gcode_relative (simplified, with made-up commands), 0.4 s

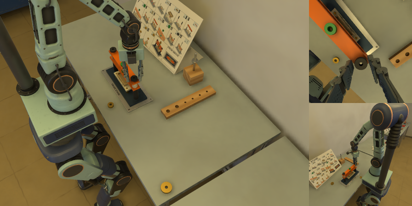R 315 -3 166, -1 0 -100, 90 -43 0, 38. Base. Camera -43 -794 1168, 29 51 -81, 86 -51 -1

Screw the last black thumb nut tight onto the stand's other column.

G91 G1 X0.0 Y0.0 Z0.0 A0.4 B-0.2 C50.9 S38.3
